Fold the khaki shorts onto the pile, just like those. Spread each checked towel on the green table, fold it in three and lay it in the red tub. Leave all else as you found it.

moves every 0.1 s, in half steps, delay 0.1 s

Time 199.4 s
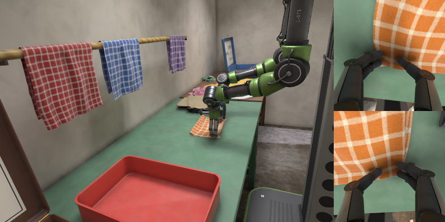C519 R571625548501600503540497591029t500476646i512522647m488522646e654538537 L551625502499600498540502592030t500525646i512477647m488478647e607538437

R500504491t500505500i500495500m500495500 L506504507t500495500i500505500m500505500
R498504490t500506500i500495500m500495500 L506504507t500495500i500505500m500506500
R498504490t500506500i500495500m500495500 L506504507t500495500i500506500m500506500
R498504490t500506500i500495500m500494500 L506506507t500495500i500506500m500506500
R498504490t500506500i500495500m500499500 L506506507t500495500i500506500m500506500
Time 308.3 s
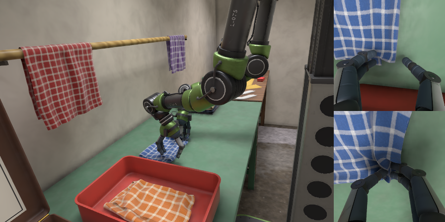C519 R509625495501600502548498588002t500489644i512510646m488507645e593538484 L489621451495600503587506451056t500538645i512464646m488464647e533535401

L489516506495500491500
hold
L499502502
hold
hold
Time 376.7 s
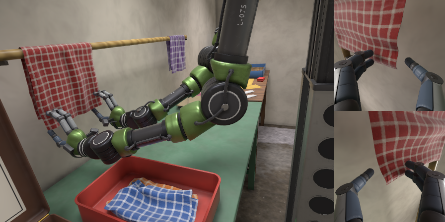C519 R419555453423450539545414477068t500457646i512542647m488542646e541523450 L397557407423450539456587523068t500543645i512458646m488458647e527537368

Rt500505500m500495500 Lt500495500i500505500m500505500
Rt500505500i500495500m500495500 Lt500495500i500505500m500505500
Rt500505500i500495500m500495500 Lt500495500i500505500m500505500
Rt500505500i500495500m500495500 Lt500495500i500505500m500505500
Rt500505500i500495500m500495500 Lt500495500i500505500m500505500
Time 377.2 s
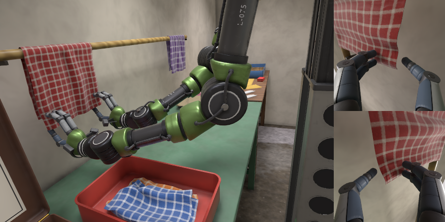C519 R419555453423450539545414477053t500465646i512535647m488534646e541523450 L397557407423450539456587523052t500535645i512466647m488466647e527537368

Rt500505500i500495500m500495500 Lt500495500i500505500m500505500
Rt500505500i500495500m500495500 Lt500495500i500505500m500505500
Rt500505500i500494500m500495500 Lt500495500i500505500m500505500
Rt500505500i500494500m500495500 Lt500495500i500505500m500505500
Rt500505500i500494500m500495500 Lt500495500i500505500m500505500
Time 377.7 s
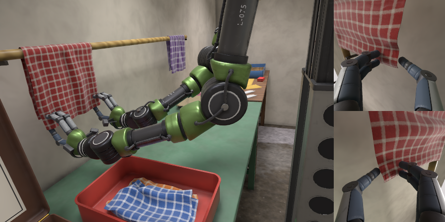C519 R419555453423450539545414477038t500472646i512527647m488527647e541523450 L397557407423450539456587523037t500528646i512473647m488473647e527537368

Rt500505500i500494500m500495500 Lt500495500i500505500m500505500
Rt500505500i500494500m500495500 Lt500495500i500505500m500505500
Rt500505500i500494500m500495500 Lt500495500i500505500m500505500
Rt500505500i500494500m500495500 Lt500495500i500505500m500505500
Rt500505500i500494500m500495500 Lt500495500i500505500m500505500
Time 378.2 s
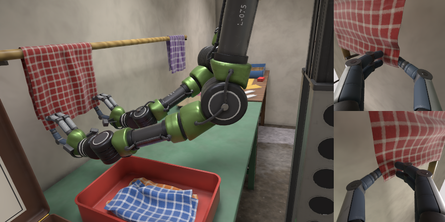C519 R419555453423450539545414477022t500480646i512518647m488520647e541523450 L397557407423450539456587523023t500520646i512480647m488480647e527537368

Rt500505500i500494500m500495500 Lt500495500i500505500m500505500
Rt500505500i500494500m500495500 Lt500495500i500505500m500505500
Rt500505500i500494500m500495500 Lt500495500i500505500m500505500
Rt500505500i500494500m500495500 Lt500495500i500505500m500505500
Rt500505500i500494500m500495500 Lt500495500i500505500m500505500
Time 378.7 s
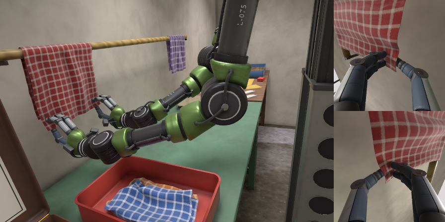C519 R419555453423450539545414477007t500488646i512510647m488513647e541523450 L397557407423450539456587523008t500512646i512487647m488487647e527537368

Rt500505500i500494500m500495500 Lt500495500i500505500m500505500
Rt500505500i500494499m500495500 Lt500495500i500505500m500506500
Rt500506500i500493499m500495500 Lt500495500i500505500m500506500
Rt500506500m500494500 Lt500495500i500506500m500506500
Rt500502499m500493499 Lt500494499i500506499m500507499
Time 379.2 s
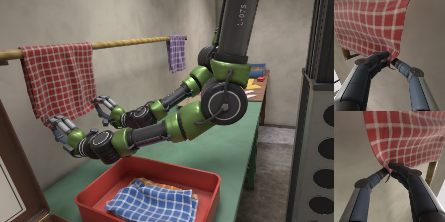C519 R419555453423450539545414477000t500491647i512506649m488509648e541523450 L397557407423450539456587523000t500507647i512492648m488493648e527537368

Ri500496498m500491498 Lt500498499i500507499
Rt500516492i500486493m500488494 Lt500486493i500511495m500512494
Rt500528485i500478488m500481489 Lt500475485i500520490m500521489
Rt500535477i500471483m500475484 Lt500467478i500525485m500527484
Rt500533478m500475485
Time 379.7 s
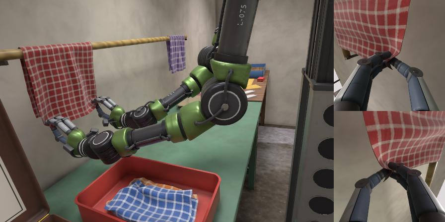C519 R419555453423450539545414477000t500494646i512505648m488505647e541523450 L397557407423450539456587523000t500505645i512496647m488496647e527537368

Rt500531479
hold
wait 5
R510492498498500499500 L509490500498500499500
R516484494497500497500 L515482496497500497500
R524478491496500494500 L521474492495500496500
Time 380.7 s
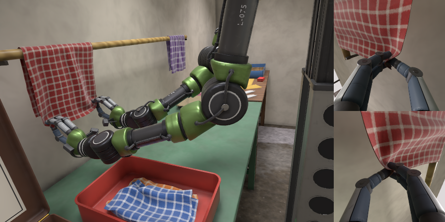C519 R420554453423450540544413478000t500495645i512505648m488505647e543524450 L397556407423451540456587523000t500504645i512496647m488496647e529537368

R526472490496500494500 L525468489496498494500
R529470489496498494500 L527466488496498494500
R529468489496498494500 L527464488496498494500
R529466489497498492500 L527462488496498494500
R529464489495498491500 L527460488497498492500
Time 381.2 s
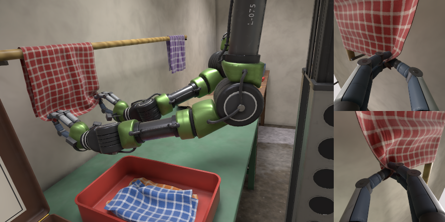C519 R425549451420455540540411480000t500495645i512505648m488505647e553530452 L402550404420455541460590520000t500504645i512496647m488496647e537538367

R531462490495500491500 L529458489495498491500
R533460489495500491500 L532456488495498491500
R533458489495500491500 L533454489495498491500
R533456490496498489500 L533452489495498491500
R532454492495498491500 L531450490495498491500
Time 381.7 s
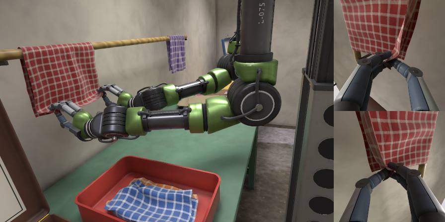C519 R430542448417462541534407484000t500495645i512505648m488505647e562533454 L408542402417462541466592516000t500504645i512496647m488496647e545538366

R531450494497498492500 L531448490495498491500
R529448493496498494500 L532448492
R530446496498498495500 L534444493498498495500
R529442498498498495500 L535442496498496495500
R531440499497496497500 L536438498
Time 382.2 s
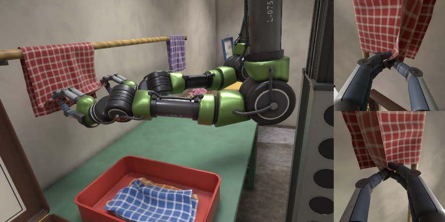C519 R436532447415468541529405486000t500495645i512505648m488505647e568535456 L413532400415467541470595514000t500504645i512496647m488496647e552537365

R532438501497496497500 L535438500497496497500
R533436504497496497500 L537438501497496497500
R532436506 L538436504497496497500
R532436507498498495500 L540436504
R532436507498498495500 L539436506500498496500
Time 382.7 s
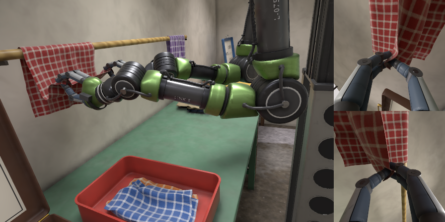C519 R441520448413471539527404488000t500495645i512505648m488505647e572536458 L420520400413471539473596511000t500504645i512496647m488496647e557537364

R533438510 L541438507500498496500
R534442513499496497500 L542442510499496497500
R535444515499496502500 L543444511
R536444518502494505500 L546444514500494504500
R538446523503494508500 L549446517503494508500
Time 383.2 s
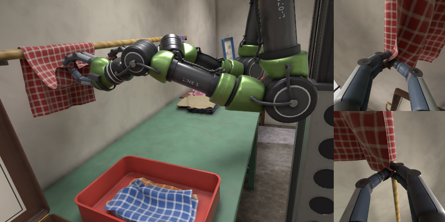C519 R447508450411472537526404490000t500495645i512505648m488505647e576537459 L428509402411472537474596510000t500504645i512496647m488496647e561536362

R540448529504494511500 L551446523504494511500
R541448531504494511500 L553448528504494511500
R544450535504494511500 L554450531503494512500
R544452539504496511500 L555454533504494511500
R545458542504496511500 L555458538504494511500
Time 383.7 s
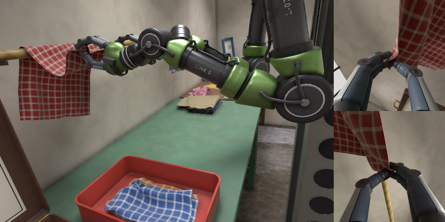C519 R455499456412466533532406489000t500495645i512505648m488505647e583538463 L437499407412466532467594511000t500504645i512496647m488496647e566534356

R545460542503494512500 L555460540504496511500
R544468544504494511500 L552466541504496511500
R544472544504496511500 L549472542504496511500
R545476546503498508500 L549478543502498510500
R545480546503500508500 L547480547503500508500
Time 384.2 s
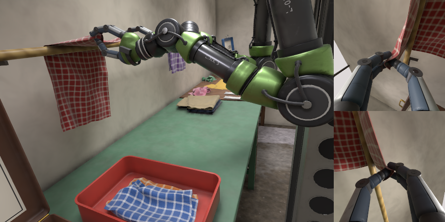C519 R463492464413459529539409487000t500495645i512504648m488505647e592538466 L447492415413459529461591512000t500504645i512496647m488496647e564533348

R547484547 L546482549503502508500
R546484549501502507500 L545484551
R545486551501502507500 L545486551502502505500
R545488553 L545488553502502505500
R545490553502502505500 L542490554501502507500
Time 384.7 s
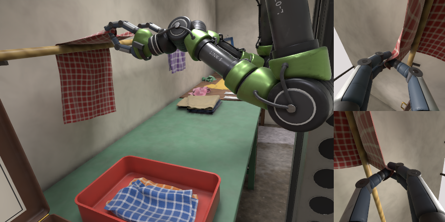C519 R472489474415456529542410486000t500495645i512504648m488505647e602537467 L456489425415455529458590514000t500504645i512496647m488496647e558534344

R545492551502502505500 L538494552
R542496549502502505500 L536494551502502505500
R540498548500504504500 L533498550
R539500546500504504500 L530498551501504503500
R537500545501506503500 L529500548501504503500
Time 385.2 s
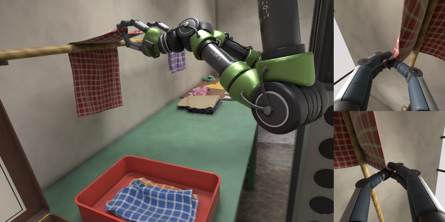C519 R480488484417453530545412485000t500495645i512504648m488505647e612535466 L462489436417453529455588515000t500504645i512496647m488496647e551535346

R536498542 L528500545501504503500
R534498541501506503500 L528500545501504503500
R533498539 L527498543501506503500
R533500539501504503500 L525500542
R532500536501504503500 L524498539501504503500
